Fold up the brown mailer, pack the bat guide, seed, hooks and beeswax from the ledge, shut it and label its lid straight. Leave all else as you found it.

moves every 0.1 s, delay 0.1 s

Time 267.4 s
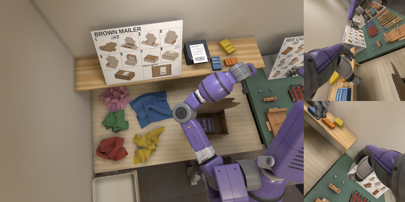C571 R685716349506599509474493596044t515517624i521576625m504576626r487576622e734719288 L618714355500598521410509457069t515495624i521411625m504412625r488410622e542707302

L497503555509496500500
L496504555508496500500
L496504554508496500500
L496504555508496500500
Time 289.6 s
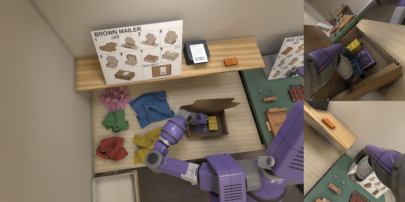C571 R685716349506599509474493596044t515517624i521576625m504576626r487576622e735719288 L577795310506599509400506494076t515498624i521407625m504407625r488407622e509743248

Lt500501500i500498500m500498500r500498500
Lt500502500i500498500m500497500r500497500
Lt500507500i500497501m500495500r500495500
Lt500506500i500495500
Li500498500
hold
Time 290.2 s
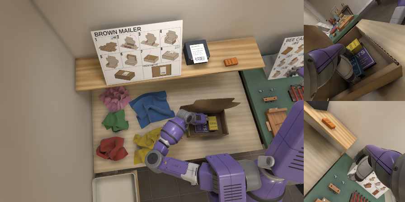C571 R685716349506599509474493596044t515517624i521576625m504576626r487576622e735719288 L577795310506599509400506494090t515506624i521401626m504401625r487401622e509743248

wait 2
L500485500
L500468498t500497500i500501499m500503500r500502500
L501458490t500496501i499500500m500501500
L502455481t500490502i500504501m500503501r500502500
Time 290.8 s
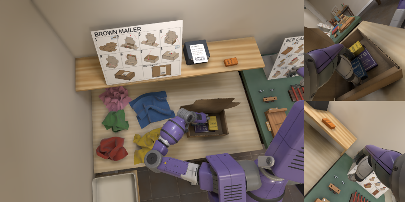C571 R685716349506599509474493596044t515517624i521576625m504576626r487576622e735719288 L577789310505599509400506494089t515505624i521402626m504401625r487401622e507740248

L503452480t500498500i500501500m500501500
L505450483t500492500i500506500m500503500
L509448489500499500500t500487501i500508501m500505500
L511449494499498500500t500504499i500499499m499500500
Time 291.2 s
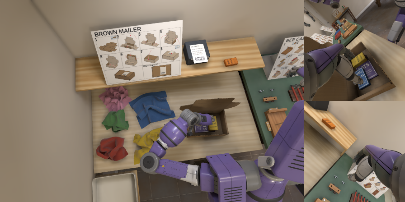C571 R685716349506599509473493596044t515517624i521576625m504576626r487576622e735719288 L579768302505599509400506494079t515499625i521405626m504404625r488403622e503731246

L513448497499498500500i500496499m500498500e502489523
L513447498
L513447498500498500500
L513448499
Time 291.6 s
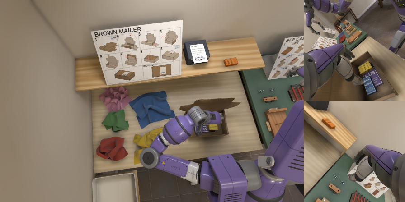C571 R685716349506599509474493596044t515517624i521576625m504576626r487576622e734719288 L584746300504599509400505492082t515501624i521404625m504404625r488403622e504726255

L513449499499498499500
L514450502499498499500
L518458514500498500500
L523468527501498501500
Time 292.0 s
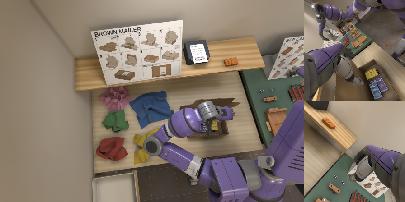C571 R685716349506599509474493596044t515517624i521576625m504576626r487576622e734719288 L589724300505600509401506488084t515502624i521404625m504403625r488403622e509719270

L526482538502498500500
L526493544503498500500
L525498546503499500500
L525499546503499500500
